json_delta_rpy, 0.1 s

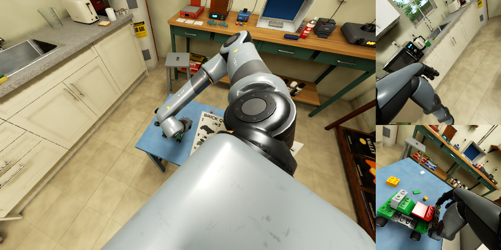R 366 -291 93, 1 0 -100, 25 -97 0, 37, tips 16 11 124, 27 83 125, 6 45 63, -14 42 56. L 434 471 413, 1 0 -100, -100 0 -1, 96, tips 17 13 122, 29 -106 123, 6 -107 125, -18 -107 121. Base. Head -46 58. Camera 99 -50 719, 37 -39 -85, -72 -69 0

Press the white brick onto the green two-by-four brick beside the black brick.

{"right": {"position": {"x": -0.3, "y": -0.3, "z": -2.6}, "grip": 0.23}}
